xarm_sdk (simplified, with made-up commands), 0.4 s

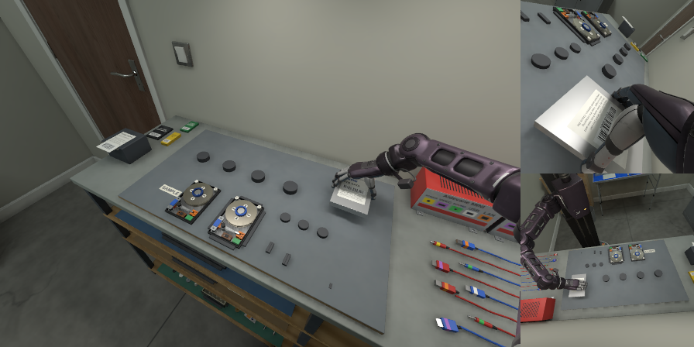R 553 -305 899, 0 -1 -100, 50 87 0, 81, tips 13 -17 100, 18 95 101, 3 94 103, -10 94 100, -24 87 86. Base. Camera 134 -7 1373, 73 -3 -68, -5 -100 0
arm.set_servo_cartesian([553.4, -305.2, 899.3, -179.8, 0.2, 150.3])
arm.set_gripper_position(850)
arm.move_thumb(12.9, -16.5, 100.3)
arm.move_index(18.0, 95.4, 100.9)
arm.move_middle(3.0, 94.0, 103.5)
arm.move_ring(-10.2, 93.8, 100.4)
arm.move_little(-23.9, 86.6, 85.9)
base.move(0.0, 0.0, 0.0)

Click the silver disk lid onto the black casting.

arm.set_servo_cartesian([553.0, -200.5, 899.2, -179.9, 0.0, 150.4])
arm.move_thumb(8.9, 0.4, 104.3)
arm.move_index(17.6, 81.4, 105.5)
arm.move_middle(3.3, 86.0, 105.0)
arm.move_ring(-9.6, 88.0, 102.3)
base.move(0.1, 0.1, 0.0)
